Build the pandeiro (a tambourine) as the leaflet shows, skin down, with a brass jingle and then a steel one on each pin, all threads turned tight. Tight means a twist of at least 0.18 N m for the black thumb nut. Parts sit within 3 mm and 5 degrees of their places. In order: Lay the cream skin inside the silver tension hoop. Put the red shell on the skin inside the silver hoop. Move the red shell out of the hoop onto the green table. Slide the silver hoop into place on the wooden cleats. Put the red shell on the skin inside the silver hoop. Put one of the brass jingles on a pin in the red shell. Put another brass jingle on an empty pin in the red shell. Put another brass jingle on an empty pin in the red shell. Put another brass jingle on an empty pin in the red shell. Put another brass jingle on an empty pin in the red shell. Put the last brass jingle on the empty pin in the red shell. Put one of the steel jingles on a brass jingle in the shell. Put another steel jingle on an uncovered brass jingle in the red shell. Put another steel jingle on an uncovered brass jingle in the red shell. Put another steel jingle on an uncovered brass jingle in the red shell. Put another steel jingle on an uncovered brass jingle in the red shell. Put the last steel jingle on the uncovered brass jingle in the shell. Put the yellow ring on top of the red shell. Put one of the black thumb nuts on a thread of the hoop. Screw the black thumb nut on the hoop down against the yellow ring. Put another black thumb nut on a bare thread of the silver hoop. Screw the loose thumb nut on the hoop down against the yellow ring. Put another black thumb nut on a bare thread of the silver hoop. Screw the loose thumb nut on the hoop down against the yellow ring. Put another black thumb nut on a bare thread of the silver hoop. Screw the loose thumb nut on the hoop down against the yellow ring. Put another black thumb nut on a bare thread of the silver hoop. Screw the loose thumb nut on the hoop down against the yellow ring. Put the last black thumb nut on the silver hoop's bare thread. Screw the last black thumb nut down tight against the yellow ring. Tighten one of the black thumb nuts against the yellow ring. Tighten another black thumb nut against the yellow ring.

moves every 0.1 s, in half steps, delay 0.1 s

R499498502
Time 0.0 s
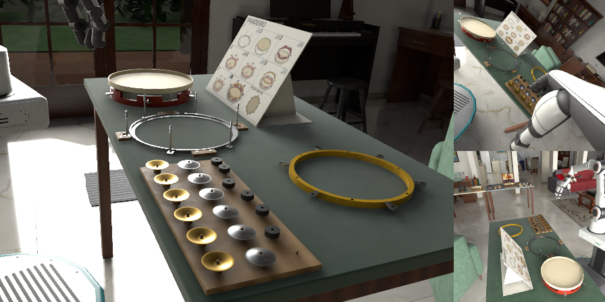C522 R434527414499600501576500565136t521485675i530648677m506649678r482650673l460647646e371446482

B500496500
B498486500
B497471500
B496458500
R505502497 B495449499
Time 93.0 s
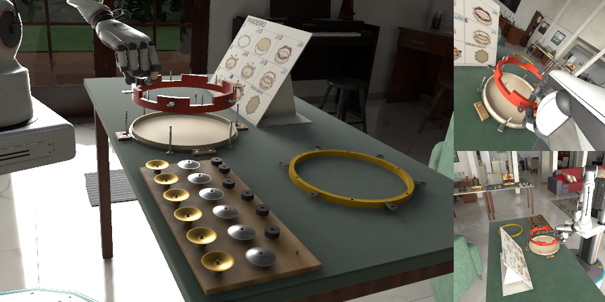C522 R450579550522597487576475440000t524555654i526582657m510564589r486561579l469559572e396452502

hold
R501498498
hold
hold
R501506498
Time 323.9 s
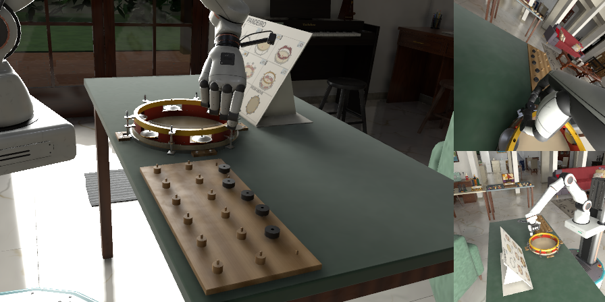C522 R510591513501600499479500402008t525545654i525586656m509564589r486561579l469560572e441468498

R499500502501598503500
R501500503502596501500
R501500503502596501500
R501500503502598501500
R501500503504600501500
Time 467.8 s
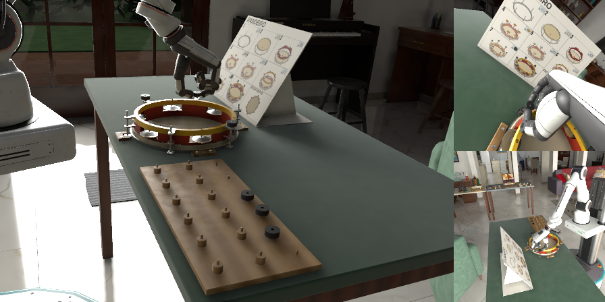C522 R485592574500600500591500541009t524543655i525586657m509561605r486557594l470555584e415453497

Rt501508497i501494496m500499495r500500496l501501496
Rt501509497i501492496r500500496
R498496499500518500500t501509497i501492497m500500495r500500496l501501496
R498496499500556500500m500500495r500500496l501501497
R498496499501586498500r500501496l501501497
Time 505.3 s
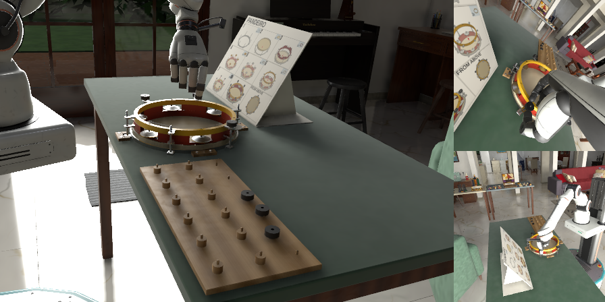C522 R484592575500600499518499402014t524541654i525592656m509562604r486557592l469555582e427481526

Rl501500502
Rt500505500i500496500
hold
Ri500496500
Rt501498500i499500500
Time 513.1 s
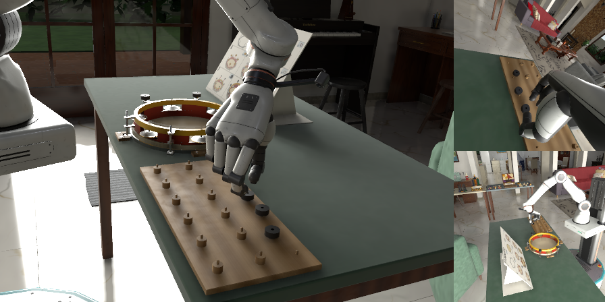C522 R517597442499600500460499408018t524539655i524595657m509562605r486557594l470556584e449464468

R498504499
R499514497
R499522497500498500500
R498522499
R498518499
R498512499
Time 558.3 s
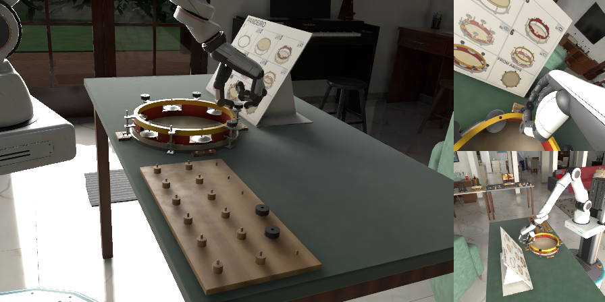C522 R515592551500600499599500516010t525544655i525588657m509562605r486557594l470555584e426455492

Rt500499499i500499499
Rt500503498i501496497m500500497r500501497l500501498
Rt500508497i501494496m500499495r500500496l501500496
Rt500509497i501493497r500500496l501501496
R498498499500506500500t501509498i501492498m500500495r500500496l501501496
R498498499500538500500m500500495r500500496l501501496
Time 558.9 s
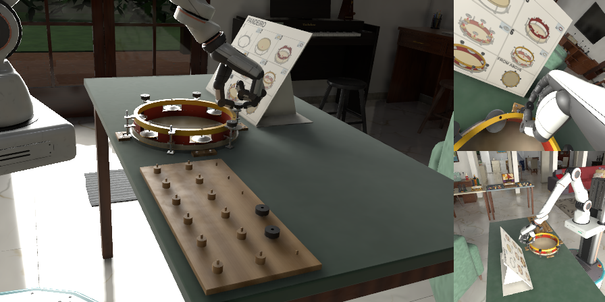C522 R515592551500600499599500516008t524544654i525587655m509561600r486557590l470556580e426456492

R498498499500574500500i501492497r500501496
R498500499500592500500m500500496r500501496l500501497
R498500499498600499500t502509497m500500496r500501496l500501497
R496500499497600501500
R496500501497598501500m500501496r499501496l500501497
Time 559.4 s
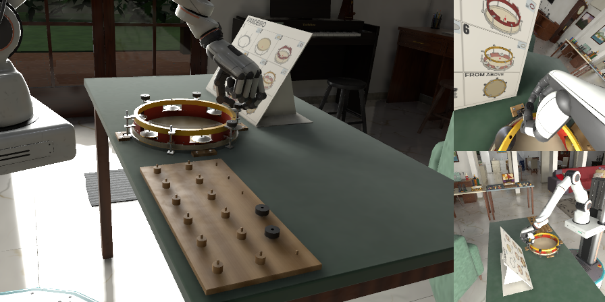C522 R515592551501600500582499443008t523544654i525585656m509561593r486558583l470558575e430465506

R497500501499600502500
R497500501499604502500
R499500502499602502500m500502499r500502499l500501499
R499500502499602502500
R499500502501576503500
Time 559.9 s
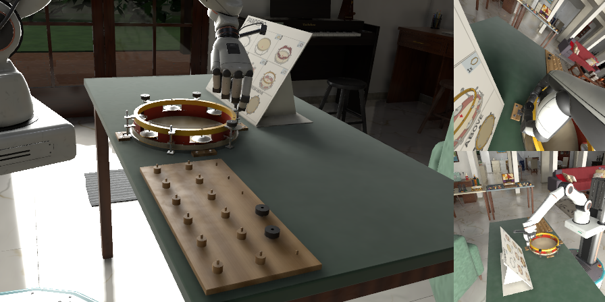C522 R514591551501600499500499400008t523545654i525586656m509563590r486559580l469559572e445487517

R500500500501534503500r499502499
hold
hold
R501500498499496502500t502505498i501494498
R501500498499488502500t500502499i500498499r500499500
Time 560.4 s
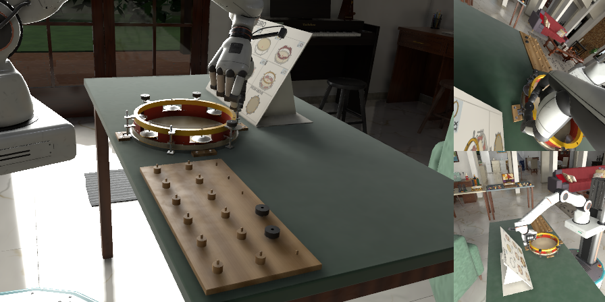C522 R514592551500600499475499403008t524545654i525586656m509564589r485561579l469560572e447492518

R499500497500476500500t500499500i500501500
R499498496500460500500t500499500i500501500
R499498496500438500500t500498500i500502500
R499498496500416500500t500498500i500502500
R499498496501408498500t500498500i500502500r500501500
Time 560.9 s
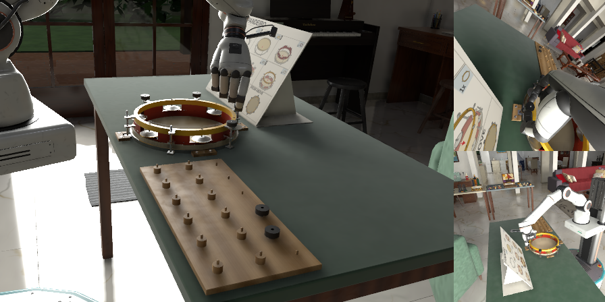C522 R515592551499600499516499401012t524543654i525589656m509564589r486560580l469560572e439479515

R501496496501408498500t500498500
R501496498501408498500t500499500i499502500m500499506r500499505l501498505
R501496498501406498500m500499508l500498504
R499496496501408498500t501501500i500501500m500500508
R501496496503406499500m500500508r500496505l501497505
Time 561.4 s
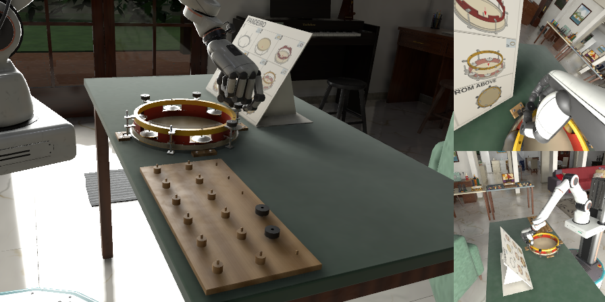C522 R515592551500600499587500450015t523541654i524592656m509563596r486559584l469558576e428462502

R501496498503406499500m500499507r500497506
R501496498503414499500m500499506l502498505
R499496497503448499500r500500503
Rr500500503l501500502
Rl500500502
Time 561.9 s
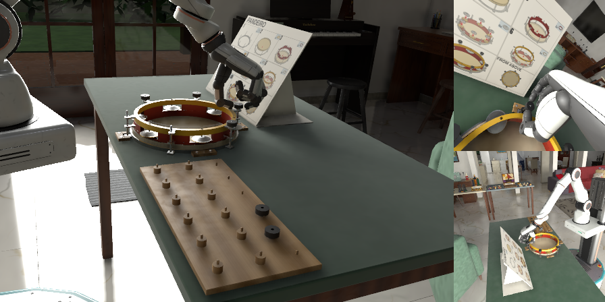C522 R515592551500600499599500517014t524542654i525592657m509562605r486556591l470555582e426456492

R501498498r500501502
Rt500502500i500497500r500501502l500501502
Rt500504500i500495500
hold
Rt500499500i501495500
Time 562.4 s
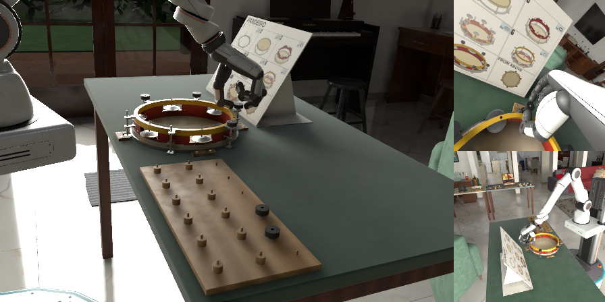C522 R515592551500600500599500516010t524544654i525588657m509562605r486557594l470555585e426456492

Rt500499500i500499500
Rt500503499i500497498m499500499r500500498l500500498
Rt501507498i501494497m500500495r500500496l501500496
R499498497t501505498i501496498r500500496
R499498497500506500500m500500495r500500496l501501496
R499498497500540500500t500504499m500500496r500500496l501501496
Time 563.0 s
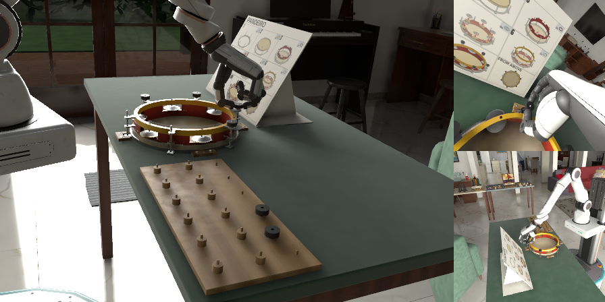C522 R515592551500600500599500515009t525544654i525586656m509562600r486557590l470556581e426456493

R499498497500576500500m500500496r500500496
R498498499500594500500t500505499i500496499m500500496r500501496l500501497
R498498499500598500500t501506498i501495498m500500496r500501496l500501497
R496498499497598501500t501508497i501494498m500500496r500501496l500501497
R496498499497600501500t501509497i501494497m500500496r499501496l500501497
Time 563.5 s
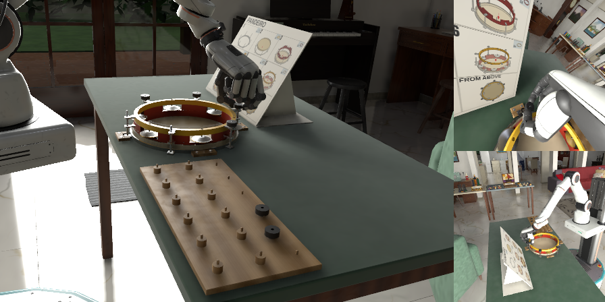C522 R515592551501600500577499436009t524544655i526586656m509562593r486558583l470558575e430465506

R497498501499600502500t501510496i501493496m500501497
R497498501499602502500m500501497r499502498l500501498
R499500502499604502500t501510496i501491496m500502498l500501499
R499498502499604502500m500501499r500502499
R500498500501576503500
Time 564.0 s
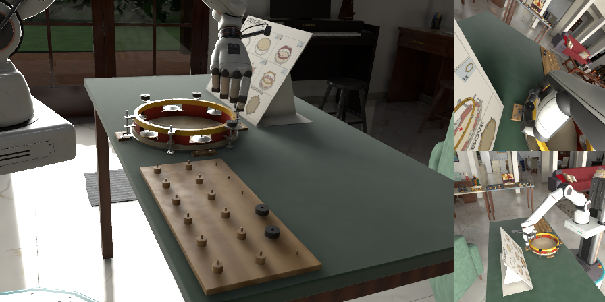C522 R514592551501600499490499401008t524545654i525586657m509564589r486560580l469559573e445488517

R500500500501534503500
hold
hold
Rr500501499
R499498497502496501500t501504499i501496499
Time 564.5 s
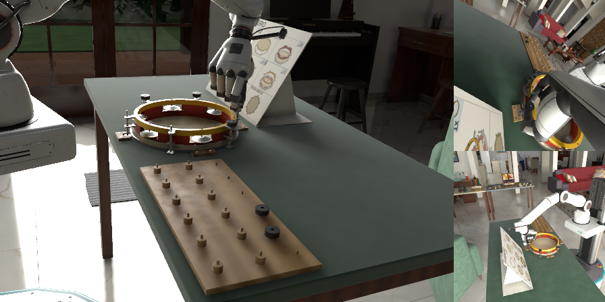C522 R514592551500600499475499403008t524545654i525586657m509564589r486560580l469559572e448492518

R499498497500490500500t500499500i500500501r500499500
R499498497500476500500i500501500r500499500
R499498497500460500500t500499499i500502499
R499498496500436500500t500498500i500502499
R499498496500418500500t500497500i500503500
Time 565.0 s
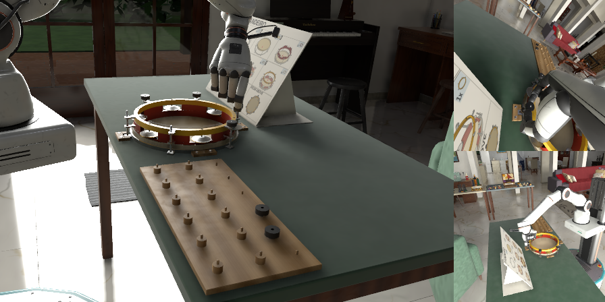C522 R515592551499600499508499400012t525543654i525588656m509564589r486560580l469559572e442484517

R499496496501410498500t499497500
R501496496501406498500t499497500
R501496498501406498500t499499500i499501500m500500501r500500501l500500501
R501496498501406498500t500501500i499501500m500499507r500499502l500499502
R501496496501406498500m500499508r500498509l501497507
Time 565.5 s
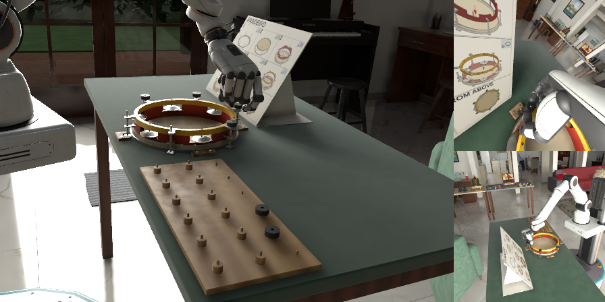C522 R515592551499600499582500443016t524540654i524591657m509564591r486560581l468559573e430464505

R501496496503408499500m500500508r500498506l501498504
R501496498503406499500m500500508r500499504l501498507
R501496498503414499500m500499507r500500503l501499505
R499498497503448499500m500500503l501499505
R499498497503482499500m500500502r500500503
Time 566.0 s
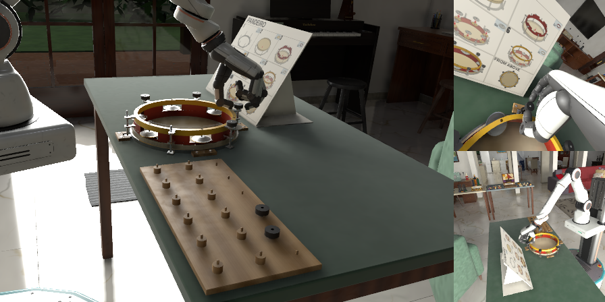C522 R515592551500600499599500516014t524541654i524592657m509562603r486558589l470556583e426456493

Rm500500502r500500503l500500502
R501496498r500500503
hold
Rt500503501i500497500r500500502
Rt501505501i501494500
hold
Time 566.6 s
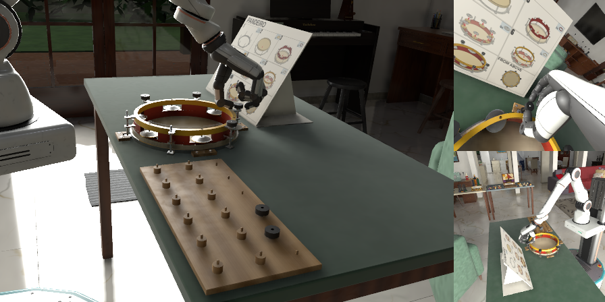C522 R516592551500600499599500517012t524543655i524590657m509562605r486558593l470555585e426456492

Rt500499500i501494500
Rt500500499i500498499
Rt501504497i501495497m500500498r500500497l501500498
Rt501508497i501493496m500500495r500500496l501501496
Rt501505498i501496498r500500496
R498498499500506500500t500503499i500497499m500500495r499500496l501501496
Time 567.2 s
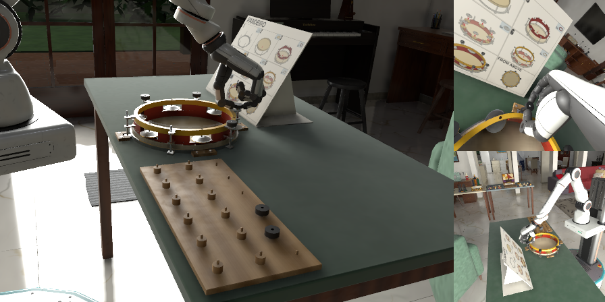C522 R516592551500600499599500516009t525544654i525586656m509562601r486557591l470556582e426456492

R498498499500540500500m500500496r499500496l501501497
R497496497500576500500t500504499i500496498m500500496r500500496l500501497
R496496499500594500500t501505498i501496498m500500496r500501496l500501497
R496498499500600500500t501506497i501495497m500500496r500501496l500501497
R497498501497600501500t502507497i501494497m500500496r500501496l500501497
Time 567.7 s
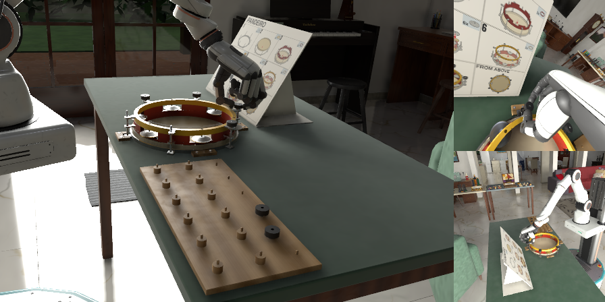C522 R515592550500600501592500460009t524544655i525585656m509562595r486558585l470558577e428462503

R497498501497598501500t502508497i501494497m500500496r500501496l500501497
R497498501497598501500m500501497l500501497
R497496501499602502500t502510497i501492497m500501498r499502498
R499498502499604502500
R501498503499606502500m500501499r499502499
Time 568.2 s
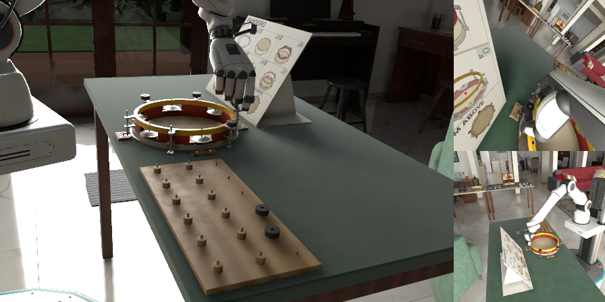C522 R514592551501600500520499402008t523545655i525585656m509563590r486560580l469559572e441482516

R501498503499576502500
R500498500501532503500
hold
R501498498
hold
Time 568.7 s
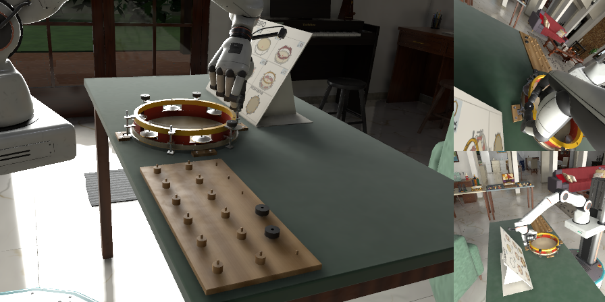C522 R514592551500600499475499403008t523545654i525585657m509564589r485561580l469559572e447492518

R501498498500498500500t501504498i501496498
R501498498500494500500t500499500i500499500
R501498498500482500500i500501500
R501498498500468500500t500498500i500501500
R501498496500446500500t500498500i500502500
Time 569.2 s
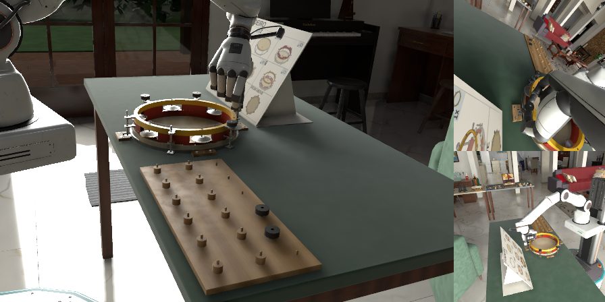C522 R514592551500600499489499401011t523544655i525587657m509564589r485561580l469559572e445488518

R499498496500422500500t500497500i500503500
R499496496501410498500t500496500i500503499
R499496496501408498500
R499496496501408498500t501500500i500502500m500498507r501498506l500499502
R499498496501406498500m500499508r501498505l500497507
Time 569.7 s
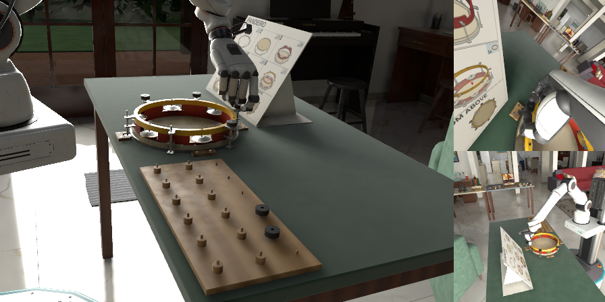C522 R515592551500600499565500424016t523539655i525591656m509564590r486560581l469559573e433469509

R501496496501406498500t501502500m500499508r501496506l500498505
R501496496501408498500m499500508r500499507l501498508
R501496498503408499500m499499508r499499506
R501498498502408501500r499501505l501499505
R501498498503432499500m500500503r500500503
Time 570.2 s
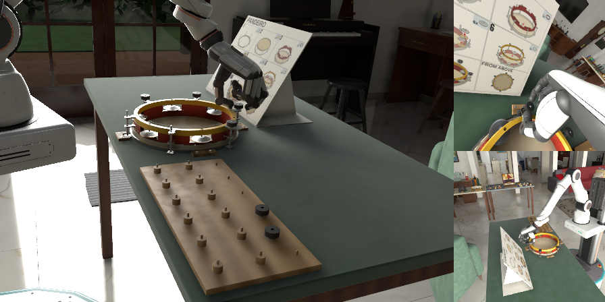C522 R515592551499600498600501504014t524541655i525592657m508562604r486557591l469556583e426457495

R499496496503470499500r500500503l501500502
hold
Rm500500501
Ri499499500
Rt500505500i500495500
hold
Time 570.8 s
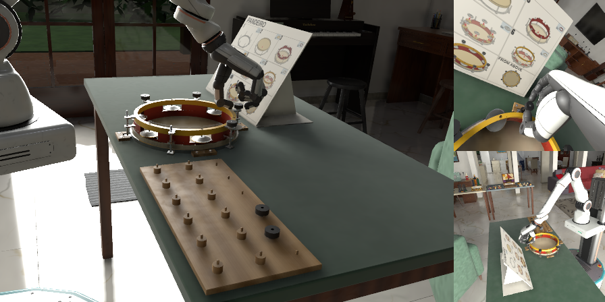C522 R515592551500600499599500517014t524541655i524592657m509562605r486557594l470556585e426455492

Ri501494500
R500498500t500498500i500499500
Rt501502499i501496498m500500499r500500499l500500499
Rt501506497i501493496m500499495r500500496l500500496
Rt501509496i501491495l501500496
